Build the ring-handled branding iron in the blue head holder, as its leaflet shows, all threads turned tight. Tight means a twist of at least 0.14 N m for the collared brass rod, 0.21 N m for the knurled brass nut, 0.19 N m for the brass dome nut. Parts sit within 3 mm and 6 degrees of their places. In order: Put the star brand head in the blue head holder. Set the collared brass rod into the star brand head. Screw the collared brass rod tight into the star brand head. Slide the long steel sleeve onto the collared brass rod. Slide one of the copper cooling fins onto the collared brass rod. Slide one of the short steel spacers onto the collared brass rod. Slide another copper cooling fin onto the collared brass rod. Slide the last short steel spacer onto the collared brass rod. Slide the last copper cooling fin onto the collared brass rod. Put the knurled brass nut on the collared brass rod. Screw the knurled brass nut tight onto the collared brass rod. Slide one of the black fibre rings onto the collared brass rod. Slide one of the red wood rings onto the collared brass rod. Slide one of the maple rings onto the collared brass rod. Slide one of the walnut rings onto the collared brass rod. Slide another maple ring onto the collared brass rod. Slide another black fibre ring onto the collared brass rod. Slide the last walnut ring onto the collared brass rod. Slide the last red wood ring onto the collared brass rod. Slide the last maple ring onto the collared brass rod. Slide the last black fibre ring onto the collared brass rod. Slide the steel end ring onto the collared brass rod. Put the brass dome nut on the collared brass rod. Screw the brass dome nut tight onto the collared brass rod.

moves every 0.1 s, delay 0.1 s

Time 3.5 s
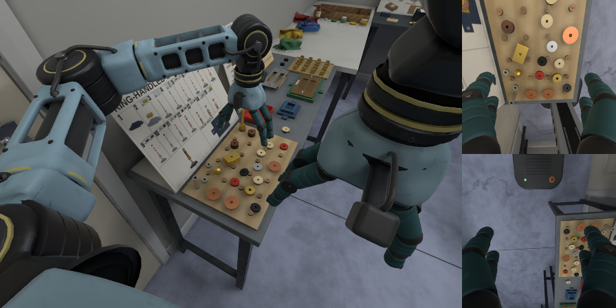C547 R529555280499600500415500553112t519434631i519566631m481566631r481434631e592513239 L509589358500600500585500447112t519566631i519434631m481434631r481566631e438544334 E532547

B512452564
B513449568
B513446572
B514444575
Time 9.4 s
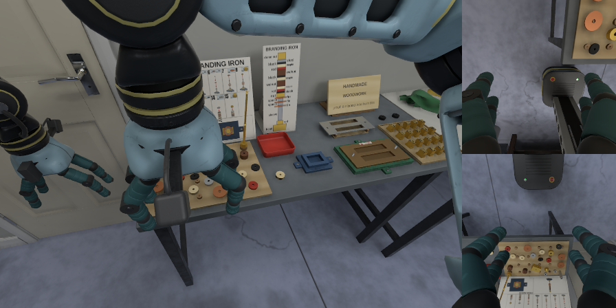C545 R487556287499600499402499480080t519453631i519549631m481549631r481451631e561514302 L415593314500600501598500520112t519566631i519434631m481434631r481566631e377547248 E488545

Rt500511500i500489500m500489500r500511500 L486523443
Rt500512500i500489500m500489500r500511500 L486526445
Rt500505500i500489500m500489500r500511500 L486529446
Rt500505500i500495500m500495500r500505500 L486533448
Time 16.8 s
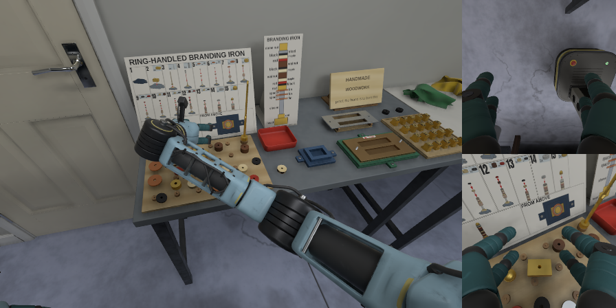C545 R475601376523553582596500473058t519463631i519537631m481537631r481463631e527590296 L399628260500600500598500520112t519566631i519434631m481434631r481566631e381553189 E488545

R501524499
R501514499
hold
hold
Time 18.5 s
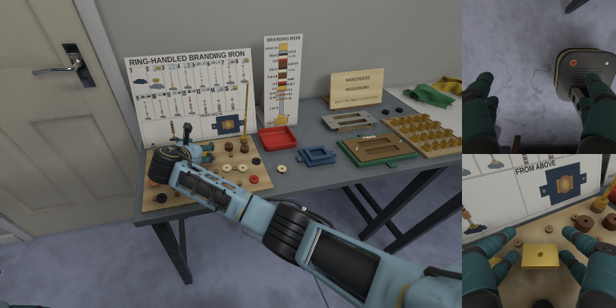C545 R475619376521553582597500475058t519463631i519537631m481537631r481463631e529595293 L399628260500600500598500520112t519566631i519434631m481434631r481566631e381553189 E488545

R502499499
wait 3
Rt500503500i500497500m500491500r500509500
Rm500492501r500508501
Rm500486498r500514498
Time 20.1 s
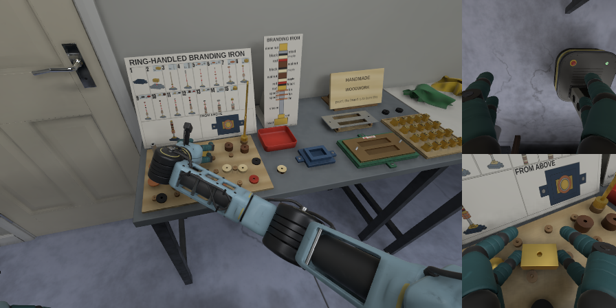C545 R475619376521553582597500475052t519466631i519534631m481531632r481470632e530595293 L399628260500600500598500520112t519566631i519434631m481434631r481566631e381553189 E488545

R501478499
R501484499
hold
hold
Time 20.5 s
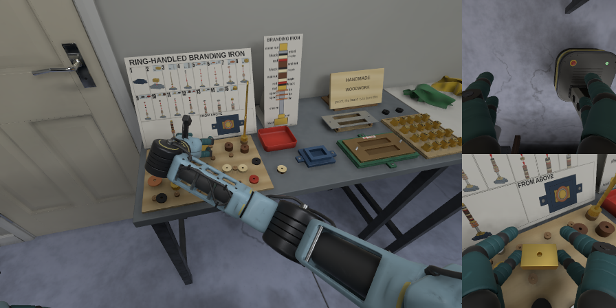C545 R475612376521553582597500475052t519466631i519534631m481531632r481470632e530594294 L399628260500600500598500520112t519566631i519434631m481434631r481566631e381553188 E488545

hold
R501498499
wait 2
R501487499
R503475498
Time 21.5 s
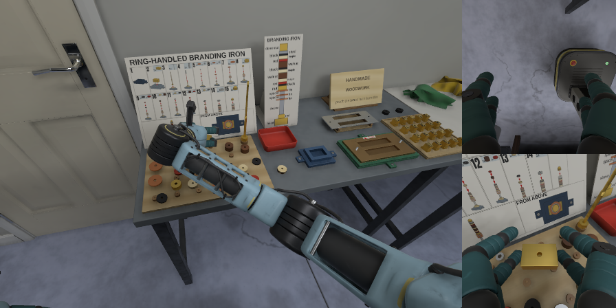C545 R481601376518553583597501478052t519466631i519534631m481531632r481470632e534594296 L399628260500600500598500520112t519566631i519434631m481434631r481566631e382553189 E488545

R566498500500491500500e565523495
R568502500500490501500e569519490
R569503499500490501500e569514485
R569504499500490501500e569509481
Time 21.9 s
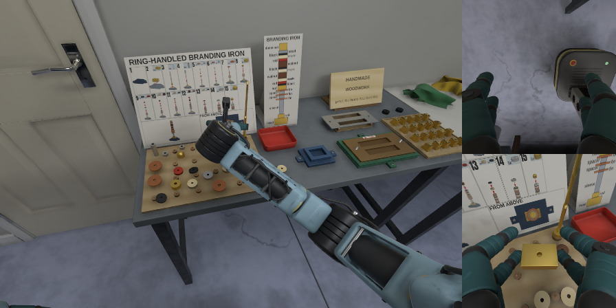C545 R499600376510554584599502487052t519466631i519534631m481531632r481470632e554601295 L399628260500600500598500520112t519566631i519434631m481434631r481566631e381553188 E488545

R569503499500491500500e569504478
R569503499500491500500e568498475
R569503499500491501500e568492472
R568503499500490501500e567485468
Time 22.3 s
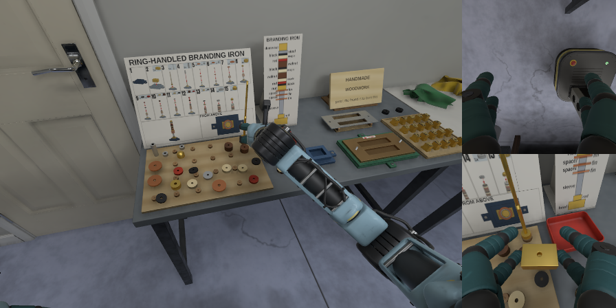C545 R524602376498554584600503500052t519466631i519534631m481531632r481470632e577603288 L399628260500600500598500520112t519566631i519434631m481434631r481566631e381553188 E488545

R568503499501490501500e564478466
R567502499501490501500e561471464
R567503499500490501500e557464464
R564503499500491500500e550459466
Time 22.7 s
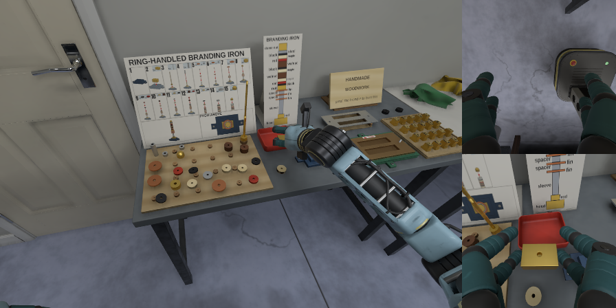C545 R547603376487553584599505513052t519466631i519534631m481531632r481470632e600597276 L399628260500600500598500520112t519566631i519434631m481434631r481566631e381553188 E488545

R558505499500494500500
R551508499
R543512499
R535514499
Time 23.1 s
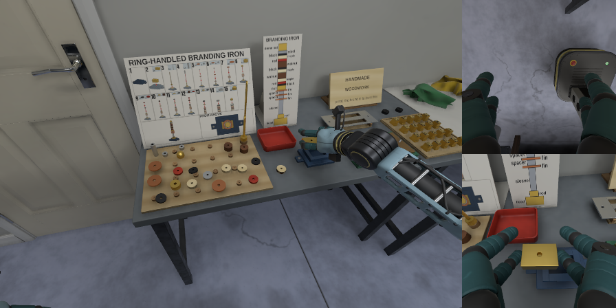C545 R566606375480553582598505520052t519466631i519534631m481531632r481470632e614585265 L399628260500600500598500520112t519566631i519434631m481434631r481566631e381553189 E488545

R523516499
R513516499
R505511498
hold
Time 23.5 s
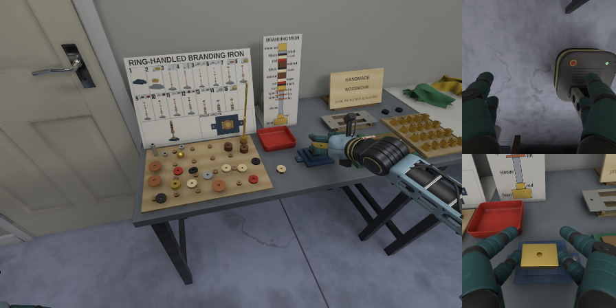C545 R573612376481553582598505520052t519466631i519534631m481531632r481470632e617582261 L399628260500600500598500520112t519566631i519434631m481434631r481566631e381553189 E488545

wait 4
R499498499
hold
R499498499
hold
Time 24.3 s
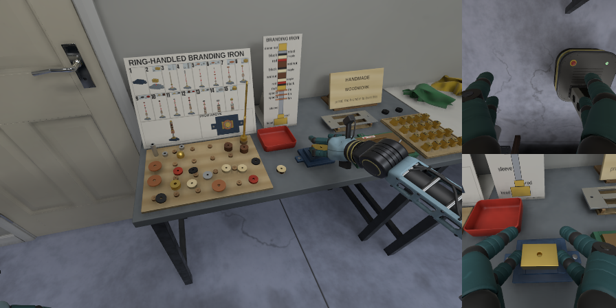C545 R573612375481553582598505519052t519466631i519534631m481531632r481470632e616583261 L399628260500600500598500520112t519566631i519434631m481434631r481566631e381553189 E488545

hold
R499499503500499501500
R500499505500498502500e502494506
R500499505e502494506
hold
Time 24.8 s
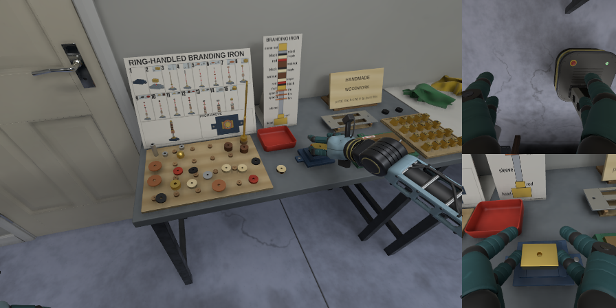C545 R573612377479553582598506521052t519466631i519534631m481531632r481470632e616582262 L399628260500600500598500520112t519566631i519434631m481434631r481566631e381553189 E488545

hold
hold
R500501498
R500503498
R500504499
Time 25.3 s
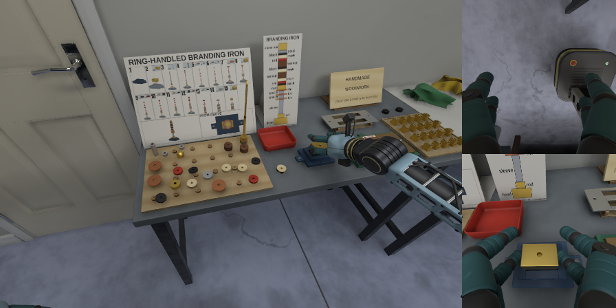C545 R573612377479553582598507521052t519466631i519534631m481531632r481470632e617581262 L399627260500600500598500520112t519566631i519434631m481434631r481566631e381553189 E488545

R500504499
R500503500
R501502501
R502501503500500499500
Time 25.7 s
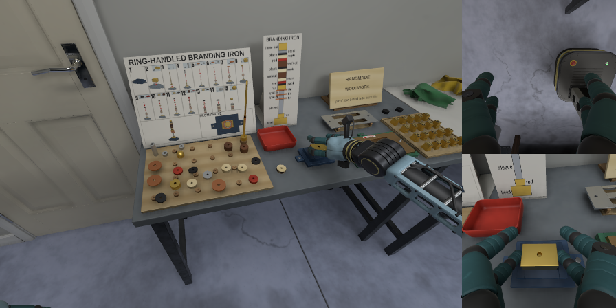C545 R573614377478553582597507521052t519466631i519534631m481531632r481470632e616582262 L399627260500600500598500520112t519566631i519434631m481434631r481566631e381553189 E488545

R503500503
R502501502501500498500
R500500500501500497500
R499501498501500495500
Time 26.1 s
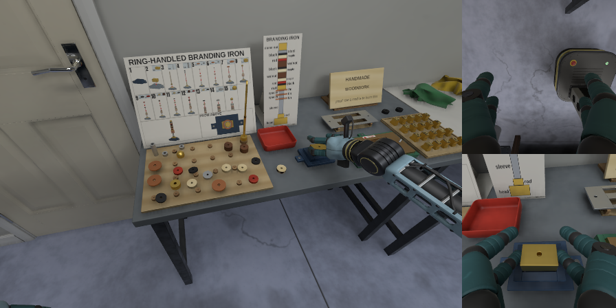C545 R574615378479553582598506521052t519466631i519534631m481531632r481469632e616583263 L399627261500600500598500520112t519566631i519434631m481434631r481566631e381553189 E488545

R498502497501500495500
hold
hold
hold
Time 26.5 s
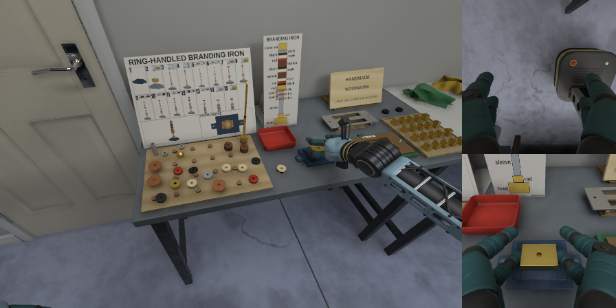C545 R573616378482553583598501521052t519466631i519534631m481531632r481469632e615584263 L399627261500600500598500520112t519566631i519434631m481434631r481566631e381553189 E488545

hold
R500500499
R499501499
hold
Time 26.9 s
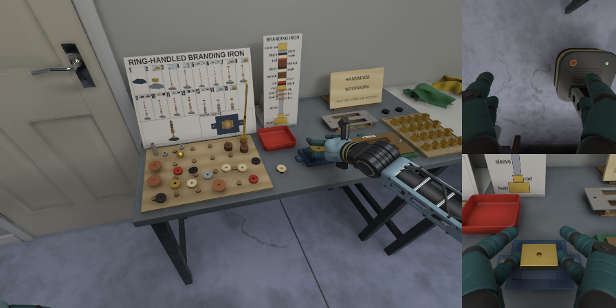C545 R573616378482553583598500521052t519466631i519534631m481531632r481469632e615584263 L399627260500600500598500520112t519566631i519434631m481434631r481566631e381553189 E488545

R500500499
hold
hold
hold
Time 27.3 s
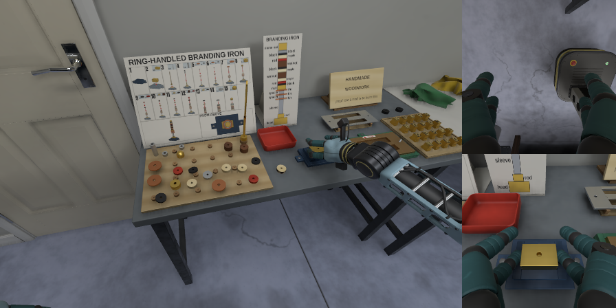C545 R573616378482553583598500521052t519466631i519534631m481531632r481469632e615585263 L399627260500600500598500520112t519566631i519434631m481434631r481566631e381553189 E488545

R500499499m500494499r500507499
Rm500501500r500501500
Rt500498500i500502500m500502500r500498500
Rt500495500i500505500m500504500r500496500
Rt500495500m500508499r500490499
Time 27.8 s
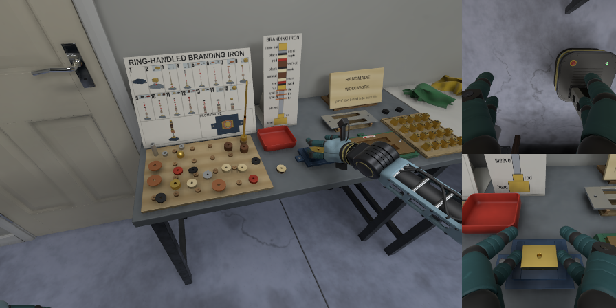C545 R573616378482553583598500521052t519466631i519534631m481532632r481469632e615585263 L399627261500600500598500520112t519566631i519434631m481434631r481566631e381553189 E488545

R500500499r500492499
Rm500504499r500495499
Rm500501500r500499500
hold
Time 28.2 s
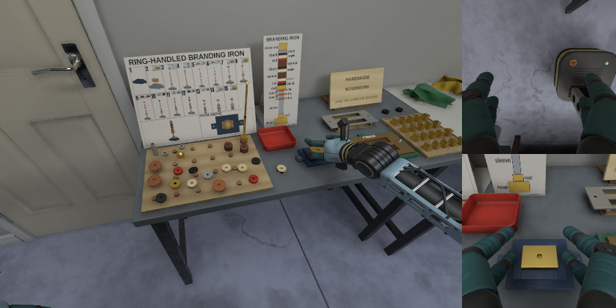C545 R573616378482553583598500521061t519461631i519539631m481539631r481461631e615585263 L399628261500600500598500520112t519566631i519434631m481434631r481566631e381553189 E488545

hold
R500487499
R500475499
R500468499
R500470499e507482503
R500479499
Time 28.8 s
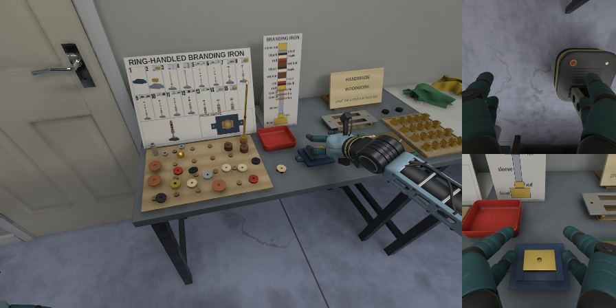C545 R573612378482553583598500521062t519461631i519539631m481539631r481461631e616582263 L399627261500600500598500520112t519566631i519434631m481434631r481566631e381553189 E488545

R500489499
hold
hold
hold
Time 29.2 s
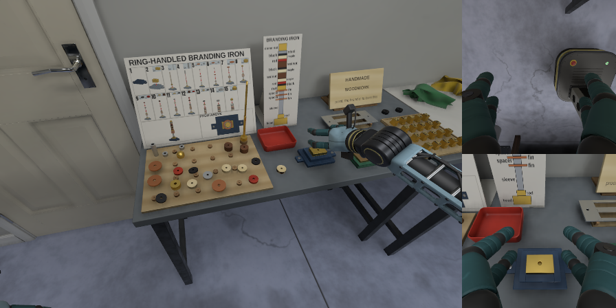C545 R573606378482553583598500521062t519461631i519539631m481539631r481461631e617579264 L399628261500600500598500520112t519566631i519434631m481434631r481566631e381553189 E488545

R489500499502499500500t500506500i500494500m500494500r500506500
R475500498505499501500t500512500i500488500m500488500r500512500
R458501497507498502500t500512500i500488500m500488500
R446501496509498503500t500504500i500493500m500492500
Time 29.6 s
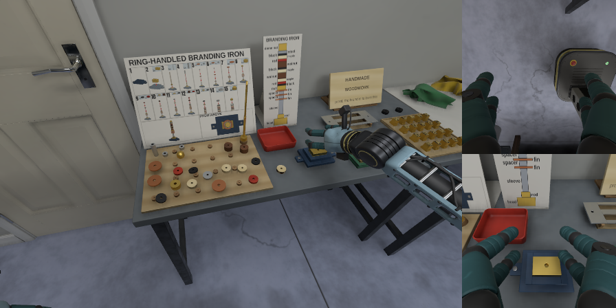C545 R568606378481551584598500522047t519469631i519532631m481532631r481467632e616581265 L399628261500600500598500520112t519566631i519434631m481434631r481566631e381553189 E488545

R438501496510497503500t500507499i500489498m500489498r500511498
R434500496511497503500t500504500i500496500m500496500r500505500e462544509
R433500496511497503500t500509498i500487497m500488497r500513497e458541509
R432500496511497503500t500501500i500500501m500499500r500501500e455538507
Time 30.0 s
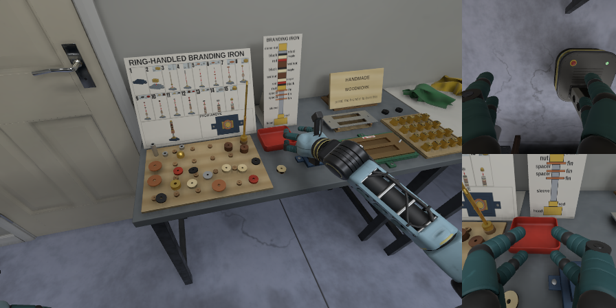C545 R548606377477541588597500525031t519476631i519523631m481523631r481477631e606596267 L399628261500600500598500520112t519566631i519434631m481434631r481566631e381553189 E488545

R433501496512497504500t500499500i500502500m500502500r500498500e451536504
R435504498512497504500t500497501i500505501m500505501r500495501
R442510507510497503500
R451517516507498502500
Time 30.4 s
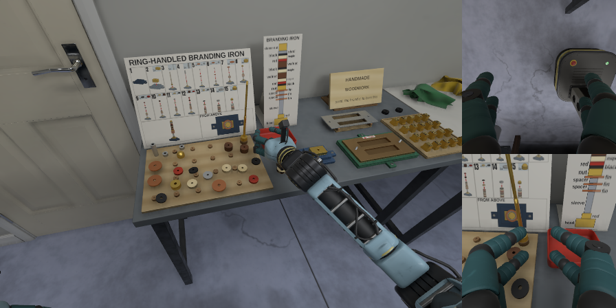C545 R525607377473528592596500528030t519476631i519523631m481523631r481477631e590609269 L399628261500600500598500520112t519566631i519434631m481434631r481566631e381553189 E488545

R466520521
R480519519
R492513512
R498506506
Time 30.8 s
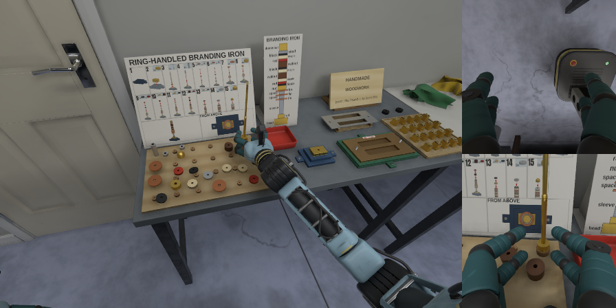C545 R514613383472523593596500529031t519476631i519523631m481524631r481476631e575614272 L399628260500600500598500520112t519566631i519434631m481434631r481566631e381553189 E488545

hold
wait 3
R502500499
R503500500
R503500500
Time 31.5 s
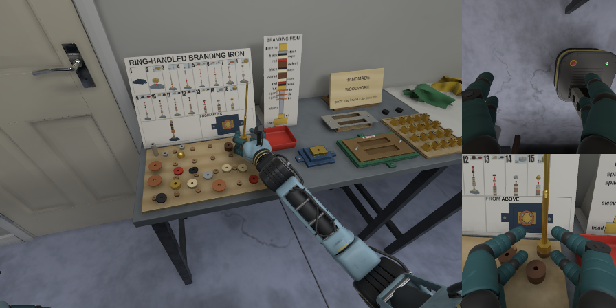C545 R513614385472523593596500529031t519476631i519523631m481524631r481476631e574614273 L399628260500600500598500520112t519566631i519434631m481434631r481566631e381553189 E488545

hold
hold
hold
R501502505
R501504512e499496510
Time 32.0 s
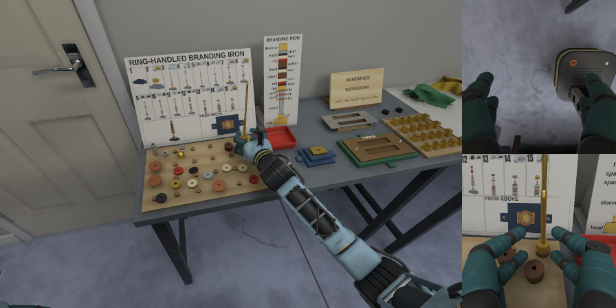C545 R514614385472523593596500529031t519476631i519523631m481524631r481476631e574614273 L399628260500600500598500520112t519566631i519434631m481434631r481566631e381553189 E488545

R501506517
R500506518
R498506516
R497505513
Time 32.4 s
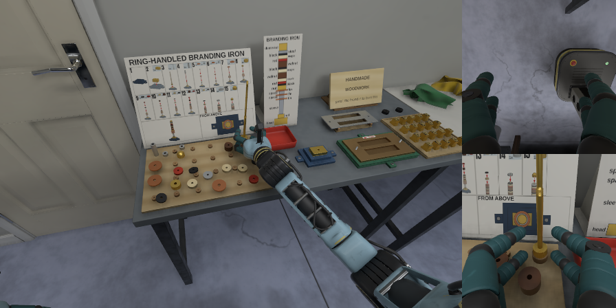C545 R514616390472523593596500529031t519476631i519523631m481524631r481476631e573612277 L399628260500600500598500520112t519566631i519434631m481434631r481566631e381553189 E488545

hold
R500501503
hold
hold
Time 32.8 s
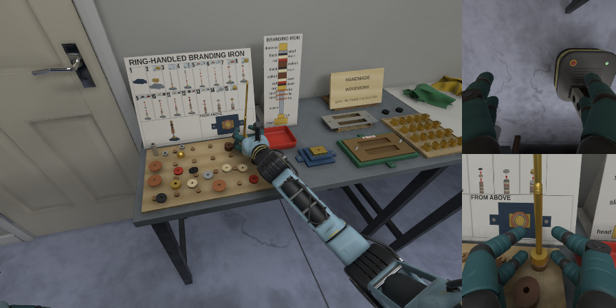C545 R513618393472523593596500529031t519476631i519523631m481524631r481476631e571612279 L399628260500600500598500520112t519566631i519434631m481434631r481566631e381553189 E488545

Rt500508500i500492500m500493500r500508500
Rt500512501i500494502m500493501
Rt500512500i500494501m500493500r500508500
Rt500509500i500493501m500492500r500508500
Ri500492499m500491499r500508499
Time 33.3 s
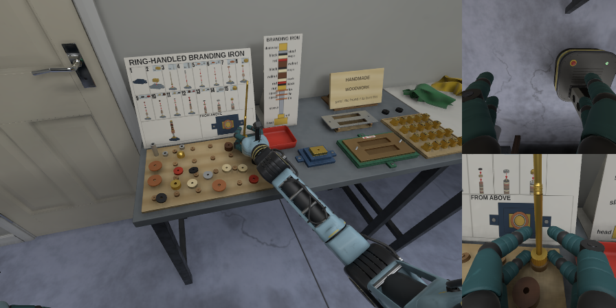C545 R513618393472523593596500529018t519485632i519518632m481519631r481481631e571612279 L399628260500600500598500520112t519566631i519434631m481434631r481566631e381553189 E488545

Ri500492499m500491499r500509499
Rm500490498r500510498
hold
Rt500502499
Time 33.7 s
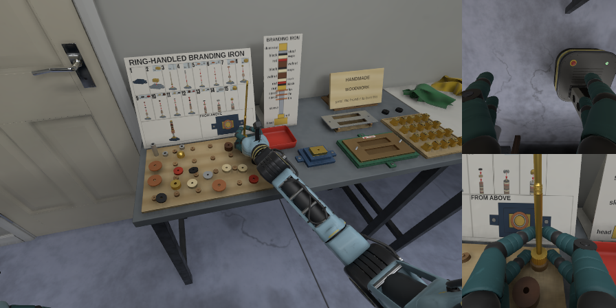C545 R513618393472523593596500529002t519491632i519510631m481518633r481482633e571612279 L399628260500600500598500520112t519566631i519434631m481434631r481566631e381553189 E488545

Ri500498499
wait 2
R501494501498500500500
R501488501496500499500
R501480501495500498500
R500477501494500498500
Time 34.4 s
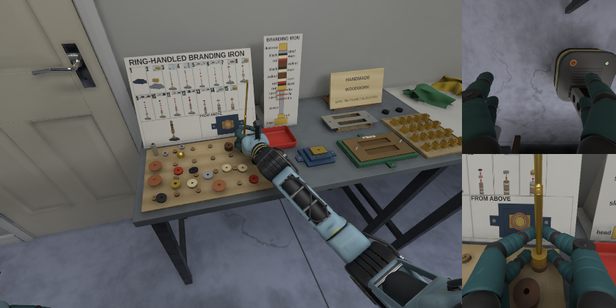C545 R513616393472526592596501529001t519492631i519509631m481518633r481483633e572611280 L399628260500600500598500520112t519566631i519434631m481434631r481566631e381553189 E488545

R500477500494500498500
R500480500494500498500e506488515
R501486499
hold
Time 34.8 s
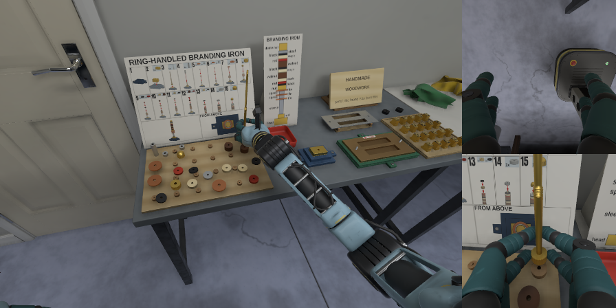C545 R513609394473533591596500529000t519492631i519508631m481518633r481482633e573607285 L399628260500600500598500520112t519566631i519434631m481434631r481566631e381553189 E488545

R501497499
hold
hold
hold
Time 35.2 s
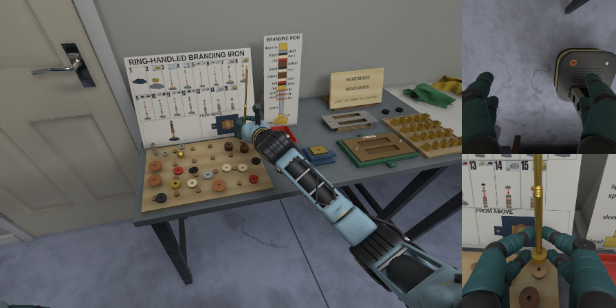C545 R513608394473534590596500529000t519492631i519508631m481518633r481482633e574606286 L399628260500600500598500520112t519566631i519434631m481434631r481566631e381553188 E488545

hold
hold
R500499499
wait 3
R511499497500494500500
R521498494500488500500
R534498491500481499500
